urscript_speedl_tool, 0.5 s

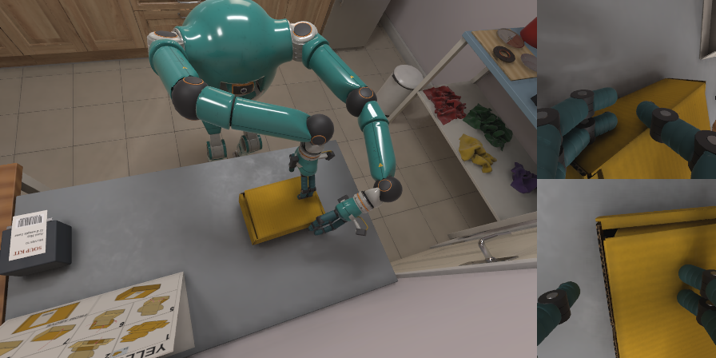R 197 698 316, 4 99 -13, 30 -13 -95, 82, tips 0 -48 146, 12 51 146, -12 51 146. L 255 731 177, -68 66 -33, -67 -74 -9, 15, tips 0 17 145, 12 -16 147, -12 -15 146. Base. Camera 798, 14 90 41, 99 -15 0

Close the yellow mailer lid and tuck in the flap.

speedl(in_tool([0.001, -0.014, 0.031, 0.01, 0.01, 0.00]), a=5) # right
rq_move(91) # right
set_thumb([0.000, 0.000, 0.000]) # right
set_index([0.000, -0.004, 0.002]) # right
set_middle([0.000, -0.005, 0.002]) # right
speedl(in_tool([0.000, 0.000, 0.000, 0.00, 0.00, 0.00]), a=5) # left
rq_move(222) # left
set_thumb([0.000, 0.000, 0.000]) # left
set_index([0.000, 0.000, 0.000]) # left
set_middle([0.000, -0.001, 0.002]) # left
set_base([0.000, 0.000, 0.000])
